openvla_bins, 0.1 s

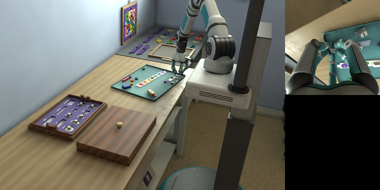R 248 -159 2072, -4 88 47, -99 -10 10, 26, tips 0 -20 146, 20 -7 146, 13 17 146, -13 17 146, -20 -7 147. Base. Camera 866, 4 -88 -48

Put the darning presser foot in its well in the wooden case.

127 128 129 128 128 128 42 128 128 128 128 128 128 128 128 128 128 128 128 128 128 128 128 128 128
